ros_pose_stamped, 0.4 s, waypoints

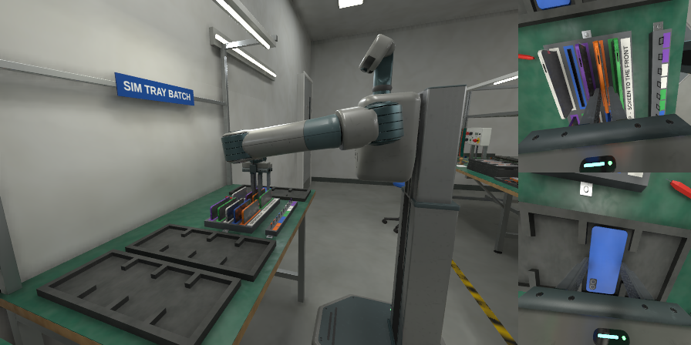R 654 -293 819, 0 0 -100, 100 1 0, 74. L 569 -9 872, 0 0 -100, -100 -1 0, 19. Base. Camera 152 997 1193, 37 -91 -19, -93 -37 -2
right_pose: {position: {x: 0.6535, y: -0.2926, z: 0.8187}, orientation: {x: -0.704, y: -0.710, z: 0.000, w: 0.000}}
right_gripper: {position: 0.0745}
left_pose: {position: {x: 0.5689, y: -0.0090, z: 0.8719}, orientation: {x: -0.709, y: 0.705, z: 0.000, w: 0.002}}
left_gripper: {position: 0.0192}
base: {forward: 0.0000, left: 0.0000, turn_left: 0.000}

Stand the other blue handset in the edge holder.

right_pose: {position: {x: 0.6526, y: -0.2850, z: 0.8544}, orientation: {x: -0.712, y: -0.702, z: 0.009, w: 0.014}}
right_gripper: {position: 0.0644}
left_pose: {position: {x: 0.5716, y: -0.0110, z: 0.8990}, orientation: {x: -0.698, y: 0.715, z: -0.023, w: 0.015}}
left_gripper: {position: 0.0302}
base: {forward: 0.0000, left: 0.0001, turn_left: 0.000}
